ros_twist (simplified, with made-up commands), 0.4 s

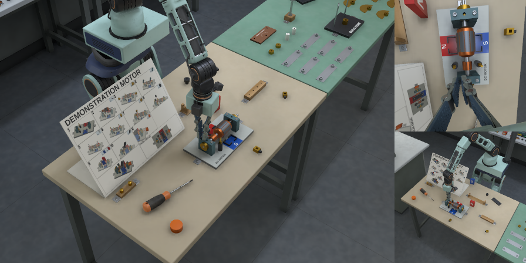R 517 -155 88, 0 1 -100, 98 19 0, 8. Base. Camera 1245 -1118 1301, -44 56 -71, 79 62 0

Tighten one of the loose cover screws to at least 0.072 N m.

twist: {linear: {x: 0.000, y: 0.000, z: 0.000}, angular: {x: -0.02, y: 0.01, z: -2.21}}
gripper: {position: 0.000}
cmd_vel: {linear: {x: 0.000, y: 0.000}, angular: {z: 0.000}}
